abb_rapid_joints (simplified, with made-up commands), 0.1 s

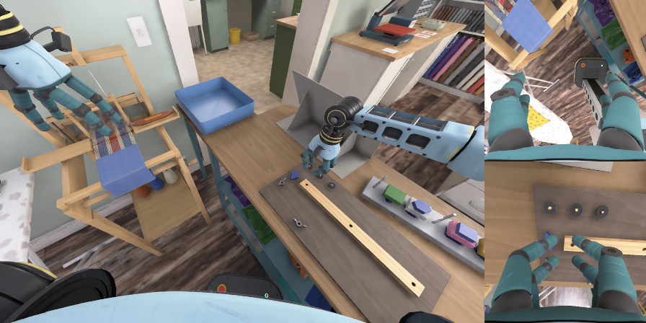R joints 94 44 -104 92 -88 79 2, 510 -207 100, -1 0 -100, -70 -71 0, 20, tips 19 -18 131, 19 17 131, -19 18 131, -19 -18 131. L joints 154 76 -121 110 115 -115 125, 363 360 363, 0 0 -100, 0 -100 0, 112, tips 19 66 131, 19 -66 131, -19 -66 131, -19 66 131. Torso joints 702. Base. Camera 129 9 575, 62 7 -78, 11 -99 0
T_ROB_R: MoveAbsJ [93.9,44.2,-103.6,92.1,-87.5,79.2,1.7], v10, fine, tool0;
T_ROB_R: g_MoveTo 19.6;
T_ROB_R: Set_thumb [19.0,-18.4,130.8];
T_ROB_R: Set_index [18.6,17.4,131.2];
T_ROB_R: Set_middle [-18.6,18.1,130.9];
T_ROB_R: Set_ring [-18.6,-17.5,131.2];
T_ROB_L: MoveAbsJ [154.0,75.5,-120.7,109.5,115.1,-114.6,125.4], v10, fine, tool0;
T_ROB_L: g_MoveTo 111.7;
T_ROB_L: Set_thumb [18.6,66.1,131.0];
T_ROB_L: Set_index [18.6,-66.1,131.0];
T_ROB_L: Set_middle [-18.6,-66.1,131.0];
T_ROB_L: Set_ring [-18.6,66.1,131.0];
Set_torso [701.6];
Set_base [0.0,0.0,0.0];

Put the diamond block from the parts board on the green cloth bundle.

T_ROB_R: MoveAbsJ [89.8,37.3,-104.3,87.3,-89.7,75.4,-1.1], v300, fine, tool0;
T_ROB_R: g_MoveTo 20.0;
T_ROB_R: Set_thumb [19.0,-18.5,130.9];
T_ROB_R: Set_index [18.6,17.7,131.3];
T_ROB_R: Set_middle [-18.6,17.6,131.3];
T_ROB_R: Set_ring [-18.6,-17.8,131.2];
T_ROB_L: MoveAbsJ [154.0,75.6,-120.7,109.6,115.1,-114.7,125.4], v10, fine, tool0;
